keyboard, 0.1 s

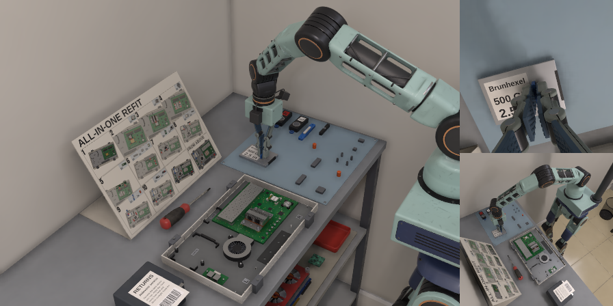R 70 1046 1407, 0 100 1, 80 0 -59, 4. Base. Camera 1077, -2 60 80, 100 3 0

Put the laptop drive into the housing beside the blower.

> r4 x4
